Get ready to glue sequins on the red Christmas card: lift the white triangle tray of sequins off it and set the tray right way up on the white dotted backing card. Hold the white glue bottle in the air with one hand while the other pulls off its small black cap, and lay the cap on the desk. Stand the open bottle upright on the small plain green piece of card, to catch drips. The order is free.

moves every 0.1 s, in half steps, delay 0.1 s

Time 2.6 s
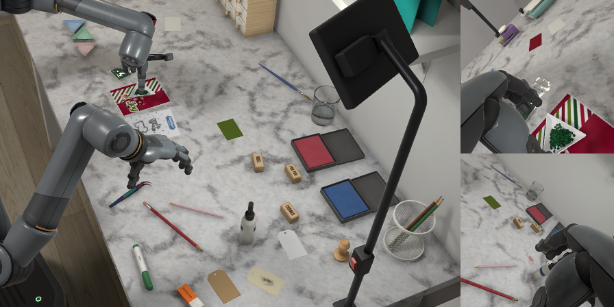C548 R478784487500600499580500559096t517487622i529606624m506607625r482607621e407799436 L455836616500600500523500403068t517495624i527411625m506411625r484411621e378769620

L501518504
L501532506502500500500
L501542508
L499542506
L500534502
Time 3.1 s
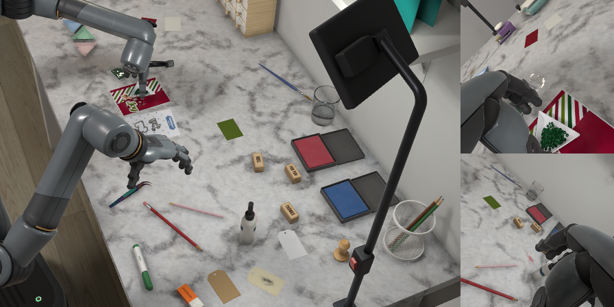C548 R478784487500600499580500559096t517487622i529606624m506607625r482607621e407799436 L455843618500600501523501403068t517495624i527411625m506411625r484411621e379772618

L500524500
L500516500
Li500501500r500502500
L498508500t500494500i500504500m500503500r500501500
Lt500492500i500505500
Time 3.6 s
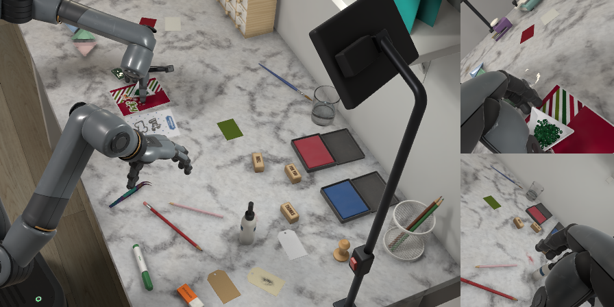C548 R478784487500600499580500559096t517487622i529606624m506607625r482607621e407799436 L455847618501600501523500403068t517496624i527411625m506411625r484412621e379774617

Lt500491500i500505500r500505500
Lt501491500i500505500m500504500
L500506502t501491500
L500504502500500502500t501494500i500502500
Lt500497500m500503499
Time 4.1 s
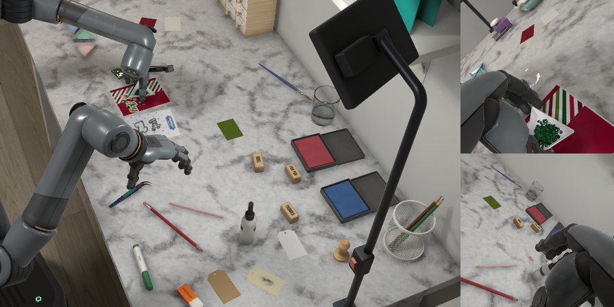C548 R478784487500600499580500559096t517487622i529606624m506607625r482607621e407799436 L455847618501600500523500403062t517491624i527416625m506411625r484416621e379774617

Lt500499500i500499500
L498504500
Lt500500501m500502500
Lt500496500i500503500m500506500r500501500
Li500504500r500505500
hold
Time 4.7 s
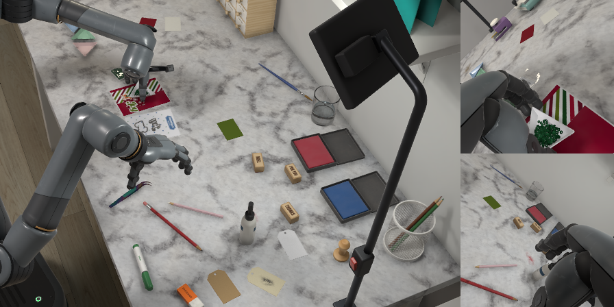C548 R478784487500600499580500559096t517487622i529606624m506607625r482607621e407799436 L455847618500600500523500403057t517490624i527416625m506415624r484417621e379774617

Lt500496499i500503500m500503500
Li500503500
Lt500496500i500504500m500502500r500503500
Lt500496500m500503500r500504500
L500502500
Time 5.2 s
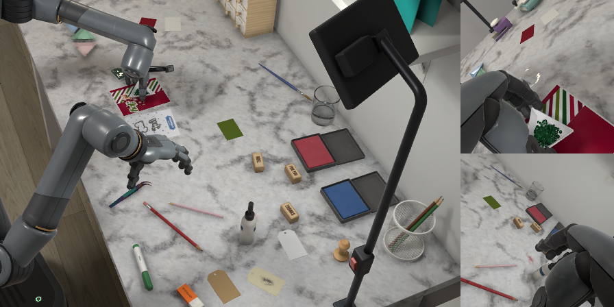C548 R478784487500600499580500559096t517487622i529606624m506607625r482607621e407799436 L455847618500600500523500403053t517488623i527419625m506418624r485423621e379774617

L500500500
L500494500i500503500
L498488500
L498482500t500497500
L500482500
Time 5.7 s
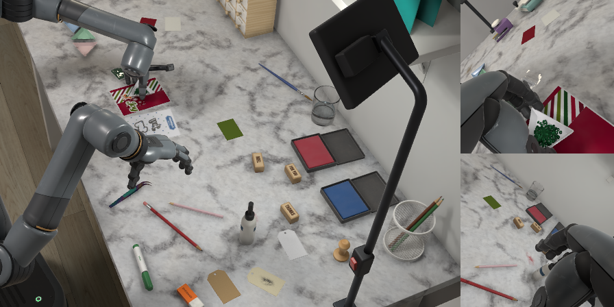C548 R478784487500600499580500559096t517487622i529606624m506607625r482607621e407799436 L455845618500600500523500403052t517488624i527420625m506419624r485425621e379773617

L500488500
L500496500
hold
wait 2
Le496508503
Le494520503
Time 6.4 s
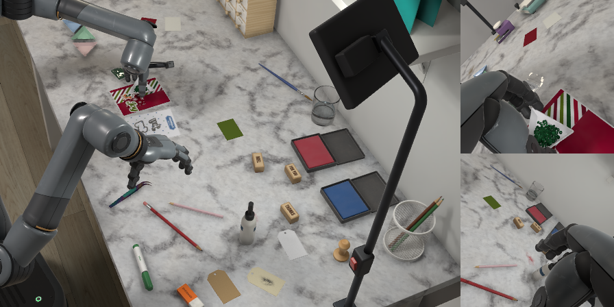C548 R478784487500600499580500559096t517487622i529606624m506607625r482607621e407799436 L455843618500600500523500403052t517488624i527420625m506419624r485425621e379772618

Rt500502501i500498501m500498500r500498500
R504502499504502501500t500507502i499493501m500492500r501492500 L502500496500502500500
R513510496510506501500t500511501i499489501m500488500r501488500 L505500493500504500500
R526520489518512502500t500508501i499488500m500488500r501489500 L510500483500508500500
R536528484526518501500t500505500i500496500m500495500r500495500 L515500476500512500500
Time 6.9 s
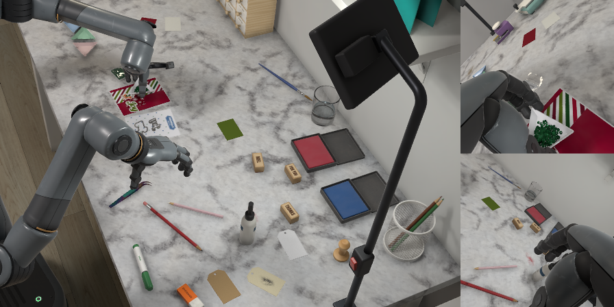C548 R479785487500600503582499558089t517494624i528598625m506600625r483599621e407800436 L456843617500600500522500402052t517488624i527420625m506419624r485425621e378775618

R541532481530520502500t500505500i500496500m500495500r500496500 L520500468500516500500
R541534481530520502500m500497500 L523500461500518500500
R541532481530522504500t500508501i500494500 L525500459500520500500
R542534483532522504500t500501500i500499500r500499500 L528498455500522498500
R542534483530520502500 L528498457500522498500
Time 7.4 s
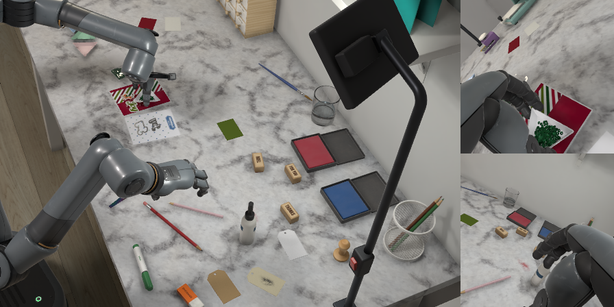C548 R490793483500596529591488540072t517503624i528590625m506591625r483592621e403809441 L461843608500600500507500400052t517488624i527420625m506419624r485425621e381774612

R541534481530522502500t500498499i500502500 L526500457500522500500
R540534483532522502500 L526500457500522500500
R540534483532522502500 L528500457500520500500
R540536483530520502500 L528500455500520500500
R540536483530520504500 L526500455498522500500
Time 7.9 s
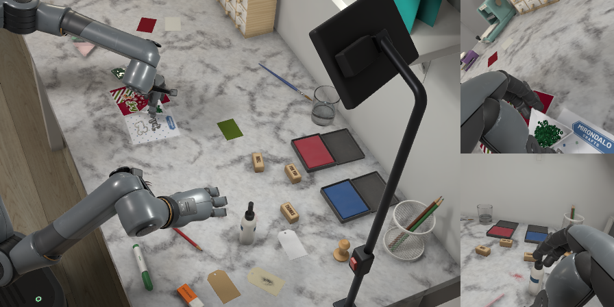C548 R502801479506583556597482517072t517503623i528590625m506591625r483591621e401817449 L469843597500600501487501401052t517488624i527420625m506419624r485425621e384773604

R540536485530522504500 L526500457498522500500
R538534485530522502500 L528498457500522498500
R538536487530522502500 L528498457500520498500
R538536487530522502500 L523500461500518500500
R534538490532522504500 L518506468500516500500
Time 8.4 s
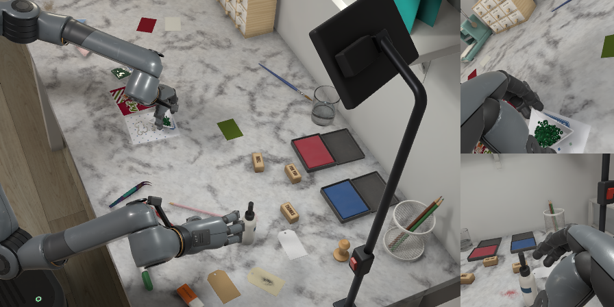C548 R513810475516564575598483493072t517502623i528591625m506591625r483591621e401823457 L476843585500600500467500406052t517488624i527420625m506419624r485425621e387773594

R529542496532522504500 L513510477500512498500
R524544501530520502500 L507516489
R517546506530520502500 L502518498500502500500
R513550510530522504500 L500516500
R510548513528520504500 L500510500
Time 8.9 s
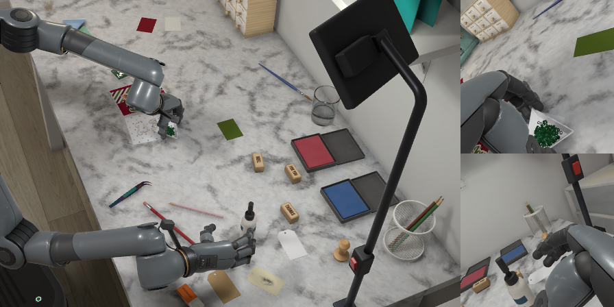C548 R521821474530541586595492471072t517502623i528591625m506591625r483591621e400828468 L479846579500600500459500409052t517488624i527420625m506419624r485425621e387774587

R506538513522516503500
R503524508514510502500 L500504502
R501514504508506501500
hold
hold
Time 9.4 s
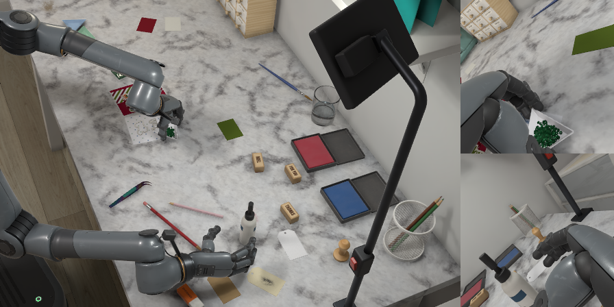C548 R523829477540526588591500458072t517502623i528591625m506591625r483591621e398832476 L479847579500600500459500409052t517489624i527420625m506420624r485425621e387774586

hold
R507502505t500507500i500495500m500495500r500495500 L500502502t500497500i500501500m500501500
R515506512 L500500502t500502500i500496500m500496500r499493500
R525510525t500506500i500495500m500495500r500495500 Lt500508500i501490500m500490500r499486500
R530512534t500505500i500495500m500495500r500495500 Lt500510500i501489500m500489500r499484500
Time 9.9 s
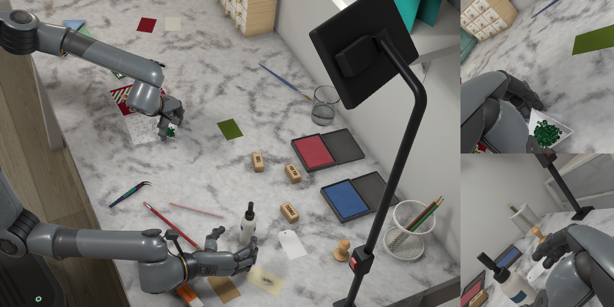C548 R525830478541526588591500458062t517508623i527586625m506587625r484587621e399831477 L479847580500600500459500409055t517489624i527418625m506418624r485421621e387774586

R527512540t500505500i500495500m500495500r500495500 Lt500510500i501492500m500490500
R523512539t500505500i500495500m500495500r500495500 Lt500505500m500493500
R516508532t500504500i500495500m500495500r500495500 Lm500495500
R509506523t500504500i500495500m500495500r500495500 Lr500499500
Ri500495500m500495500r500495500 L500498500t500499500m500499500
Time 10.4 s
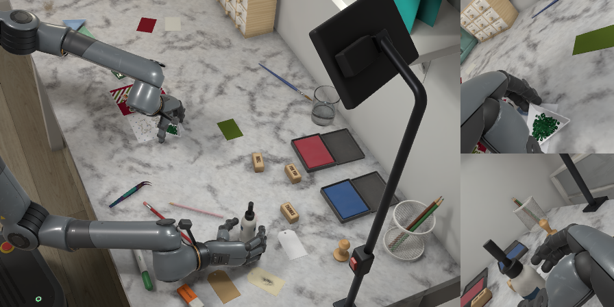C548 R532833488541526588591500458048t517514623i526579625m506579625r484580621e403831481 L479847580500600500459500409077t516500624i528408625m506405624r483408621e387774586

Rt500504500i500495500m500495500r500495500
R500500500i500495500m500495500r500495500 Lm500502500
Rt500504500i500495500m500495500r500495500 L498498500m500503500
Rt500503500i500495500m500495500r500495500 L498488500
Rt500504500i500495500m500495500r500495500 L500478500
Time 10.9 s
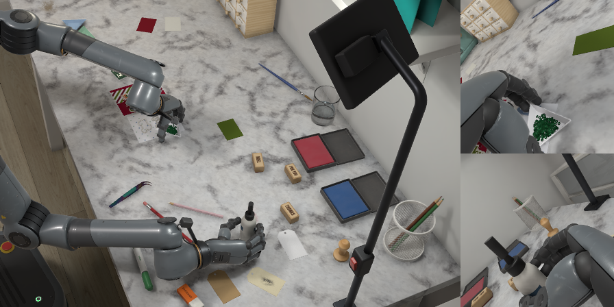C548 R532833488541526588591500458036t517519623i526571625m506572625r485572621e404831482 L479847580500600500459500409075t516499624i528408625m506407624r483408621e387774586

Rt500499500i499495500m500495500r500495500 L500472500
Rt500504499i500498499m500499499r501494500 L500474500
Rt501514497i500494498m500498498 L500484500
Rt502523495i499490497m500496498
Rt502524494i499488497m500495498r500496499
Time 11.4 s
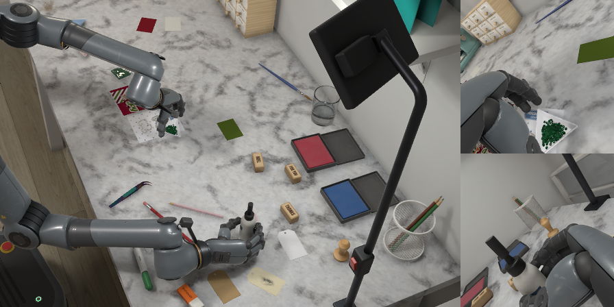C548 R532833488541526588591500458032t517521623i525568624m506569624r486566621e404831482 L479841580500600500459500409075t516499624i528408625m506407624r483408621e388771589

Ri499487497m500493499r500495498
R500498500m500493498 Lt500498500i500502500m500503500r500502500
R500488500500496500500 L498496500t500492500i499508500m500509500r501508500
R500476502500492500500r500496499 L500488500t500488500i499511500m500512500r501512500
R495458509500486498500 L500476500500502500500t500489500i499511500m500512500r501512500
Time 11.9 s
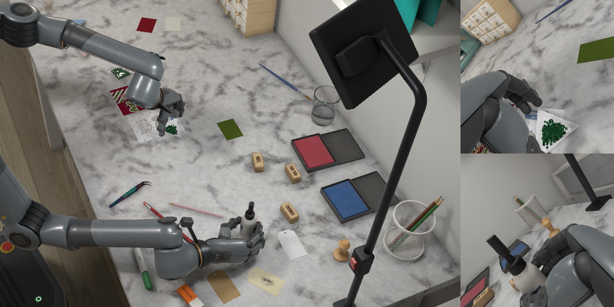C548 R532832489539526588591500460030t518522623i525568625m506568624r486565621e404831481 L479841579500600500459500409065t517494624i527413625m506413624r484412621e387771590

R487448523500480500500 L500466500500504500500t500490500i499506500m500505500r501506500
R474456549500472500500 L500454500500506500500t500497500i500505500m500505500r500505500
R460472574500470500500 L498444502500508500500t500498500i500504500
R453486587500470500500e486508514 L498434500498512500500t500501500i500501500m500500501r500503500
R448494590500470500500 L500428500498514500500t501494499i500504499m500501500e498458530
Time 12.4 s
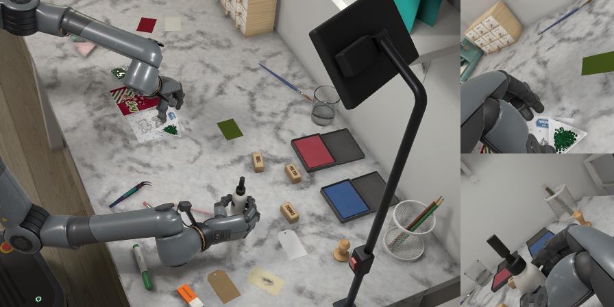C548 R525822501519526595598500480030t518522623i525568625m506568624r486565621e405829478 L479829579500600501454501411045t517485624i526424625m506423624r485423621e388766595

R450498590502470500500 L500426500500514500500t500498500i500501500
R450500588502472500500 L500426500500512500500t500495499i500504499m500503499
R450500590500472500500 L500424500500512500500t500501500i500499500m500501500
R450498592500470498500 L500424500500514502500
R450498590500470498500 L503428494500514502500
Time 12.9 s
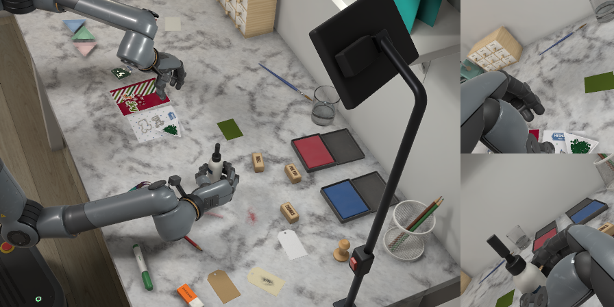C548 R510822526493526596600500507030t518522623i525568625m506568624r486565621e401831483 L479809580501600500443501418039t517481623i526426624m506425624r485424621e386755603

R450498592500472500500 L508430485500516500500
R450498590500472500500t500523494e502506496 L513446473500516500500
R450498590500472500500e507504493 L519466464498514500500
R450500590500472500500 L519484460500512500500
R452498589502472500500 L516494466500508500500
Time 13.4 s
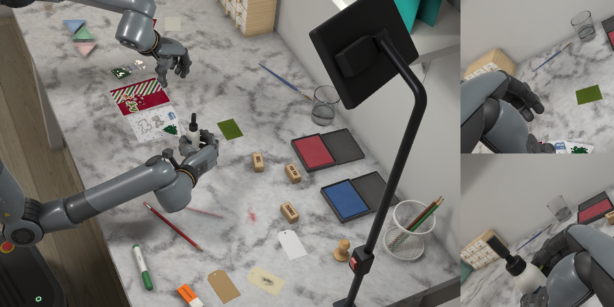C548 R496822550468526591594500533030t517522623i525568625m506568624r486565621e401832484 L482795573500600500433500426041t517482623i526425624m506424624r485424621e386749600

R455498581500474500500 L511500477500506500500
R463498568500480500500 L507502489
R474498549500486500500 L503502494
R484500528500490500500 L500500498
R493500511
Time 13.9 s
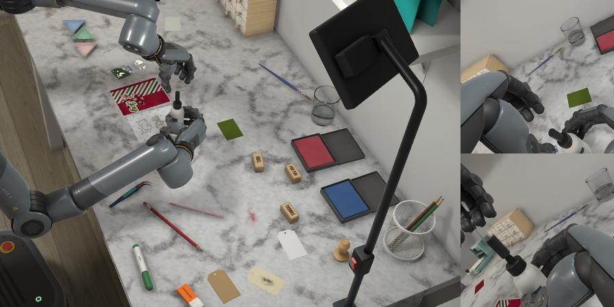C548 R486822568452526584587500550030t517522623i525568625m506568624r486565621e404831490 L485795569500600500430500429041t517482623i526425624m506424624r485424621e388749593

hold
hold
hold
Rt502523494 L498510500t500496500i500504500m500505500r500505500
L498520500502500502500
L498532500504500502500t500496500i500504500m500505500r500506500e501502492
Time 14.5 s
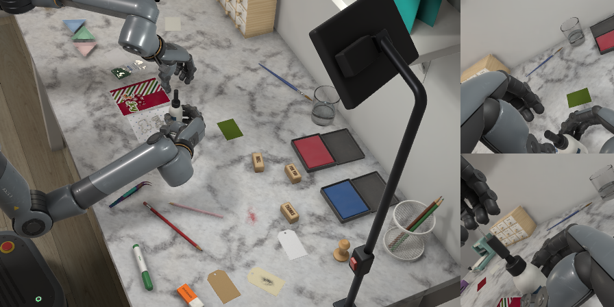C548 R485822569451526583586500551030t517522623i525568625m506568624r486565621e404831490 L485796569500600500430500429040t517482623i526425624m506425625r485425621e388749594

L498540498504500502500t500497500i500504500m500505500r500506500e502500488
L498536500t500497500i500504500m500505500r500506500
L500526502t500497500i500504500m500505500r501506500
L500512502t500496500i500504500m500505500r501506500
Lt500496500i500504500m500505500r501506500
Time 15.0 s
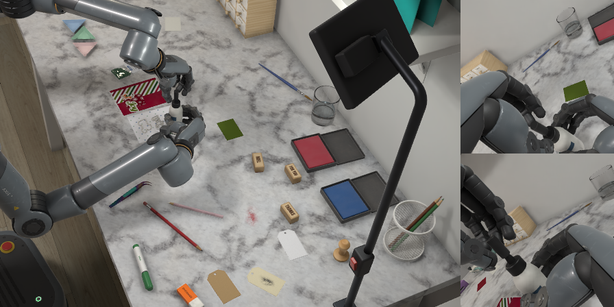C548 R485822569451526583586500551030t517522623i525568625m506568624r486565621e404831490 L484805569498600502430500429027t517476623i525432624m506434625r486435621e388750592

L498500500t500496500i500504500m500505500r501506500
Lt500496500i500504500m500505500r501506500
Lt500496500i500504500m500505500r501506500
Lt500496500i500504500m500505500r501506500
Lt500496500i500504500m500505500
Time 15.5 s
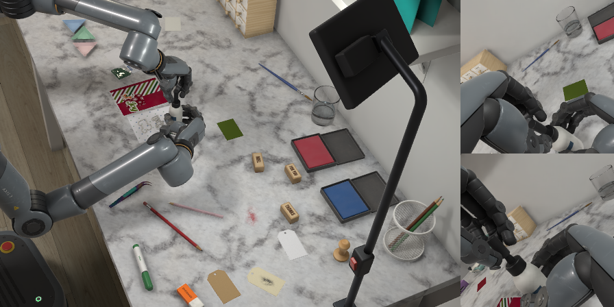C548 R485822569451526583586500551030t517522623i525568625m506568624r486565621e404831490 L484805569498600502430500429015t517471623i525438624m506441625r487444621e388751592

Lt500496500i500504500m500506500
Lt500496500i500504500m500500499
Rt503523494m500495498r500495498 Lt500496500i500505500m500499499
Lt500497499i500502499m500503499r500502499
Lt501491497i500505498m500507498
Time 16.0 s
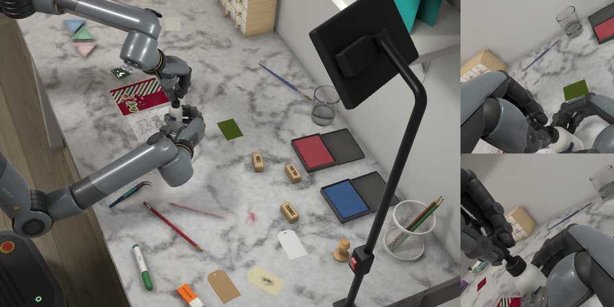C548 R485822569451526583586500551030t517522623i525568625m506568624r486565621e404831490 L484805569498600502430500429006t517466624i524443625m506444625r487448621e388751592

Lt501488496i500506497m500508498
Lt501486495i499508497m500507497r500501500
L500498498
L500492498i499508497
L500486500t502487496
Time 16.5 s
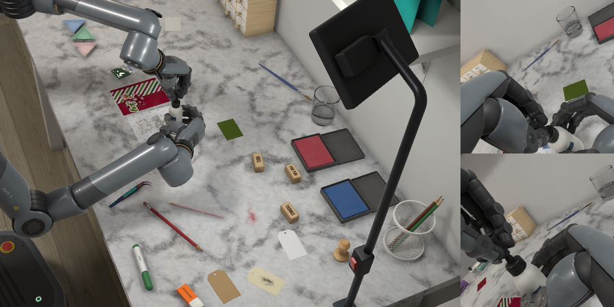C548 R485822569451526583586500551030t517522623i525568625m506568624r486565621e404831490 L484805569498600502430500429002t517464623i524443624m506446625r487450621e388751592

L500478500t502486495i499509496m500507497
L500474500t502484494i499510496e496480498
L500470498t503482493i499512495m500508496e495474495
Rt500523494m500495499r500497499 L500466498t503481493i499513495m500510495e497476494
L500462498t502481492m500510495r500501500
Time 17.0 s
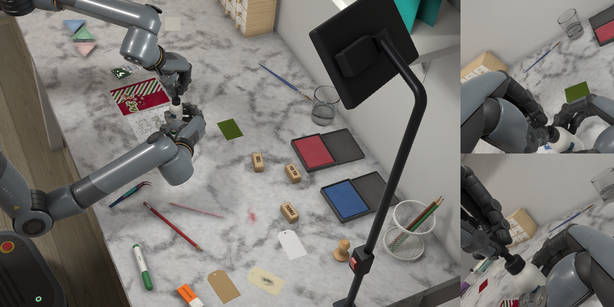C548 R486820569451525583586499551030t519521623i525568625m506568624r486564620e405831490 L484802569498600502430500429002t517463623i524443624m506446626r487450621e388748591

L498476500t501487495i499509497m500506497
L500480502t501487496m500505498
L500484502
L500492500
hold
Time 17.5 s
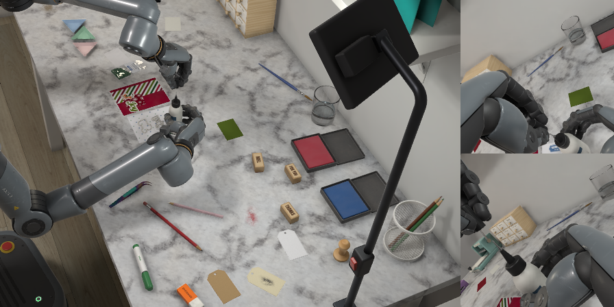C548 R485822569451526583586500551030t517522623i525568625m506568624r486565621e404831490 L484794569498600502430500429002t517463623i524443625m506447626r487451621e387744590

hold
R506500503500502500500t502520495i499489497m500496499r500497499 L490498501t501489496i499508497
R511500505500504500500t501517496i499491497r500498499 L474496501t501490497i499507498
R521502509498508500500t501515497i500491498m500497500 L451498502t501491497m500505498
R533502512498512500500t501514497i500492498 L429504503498500500500t501492497
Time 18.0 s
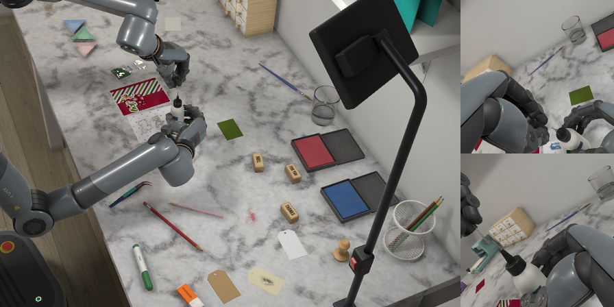C548 R487822569452526584587500550030t517522623i525568625m506569624r486565621e405831491 L482794568498600503430500429002t517463623i524443625m506446626r487451621e387743594

R544502518498516498500r500498500 L413522503
R554504521498518498500t501513498i500492498r500499500 L407544502498500500500t501490497
R560506522498520500500t501512498m500497499 L413564501t501489496
R562504522498520500500i500493498r500498499e526486515 L419578500t501488496
R560504522498520498500e530484506 L423584500498500500500
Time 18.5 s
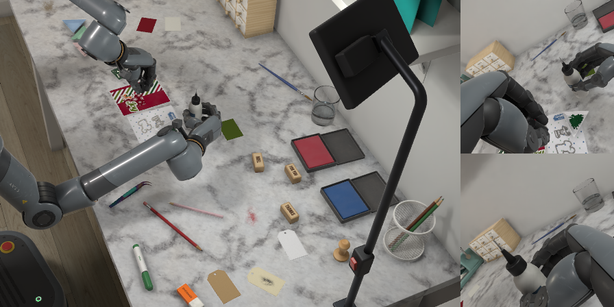C548 R500823574464528589593500537031t517521623i525568625m506569625r486566621e410829495 L460802569500600501430501429002t517464623i524443625m506447626r487451621e380740613

R562504522498522498500t501512498e527484511 L423584500t500491498m500504498
R560504522498522498500r500499500 L425580501t500493498i500506498
R557506523498520498500 L427582501i500505498
R548512518498518500500i500494499 L443586501m500503498e498540514
R537518513498514500500 L464586501500500500500
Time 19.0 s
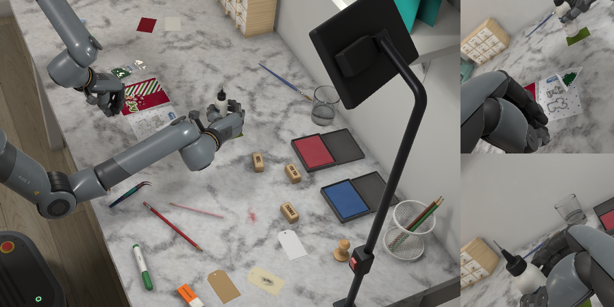C548 R517825580481529594598499520031t517521623i525568624m506569625r486566621e417824500 L440825569500600500430500429003t517464623i524443625m506447626r487451621e376746622

R519526508 L482580500
R508532503 L494568499
R502528500 L498548500
R500518498 L500528498
R498512500 L500518500
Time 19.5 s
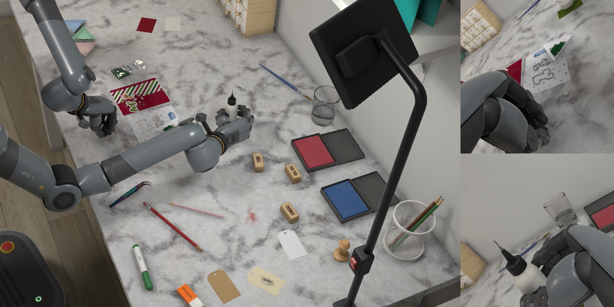C548 R522832582487530595599499514031t517521623i526569625m506569625r486566621e419823503 L435844569500600500430500429003t517464623i524443625m506446626r487451621e378756621

R498510500 L500514500
L500508500
hold
hold
R500502500 L498504502
